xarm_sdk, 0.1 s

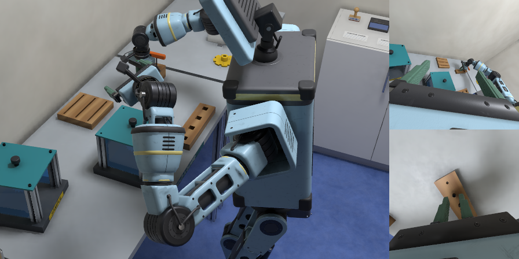R 527 -475 70, 0 0 -100, 89 -45 0, 24. L 377 196 530, 61 -74 -29, -63 -68 39, 110. Base. Camera -10 1374 1325, 13 -77 -62, -98 -19 3
right.set_servo_cartesian([526.8, -475.1, 70.2, 179.9, -0.2, 63.2])
right.set_gripper_position(183)
left.set_servo_cartesian([377.4, 196.0, 530.0, 126.8, -60.9, 6.6])
left.set_gripper_position(850)
base.move(0.0, 0.0, 0.0)

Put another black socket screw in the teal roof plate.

right.set_servo_cartesian([526.9, -474.9, 62.0, 179.9, -0.2, 63.2])
left.set_servo_cartesian([377.6, 195.9, 529.8, 126.9, -60.9, 6.5])
base.move(0.0, -0.2, 0.0)
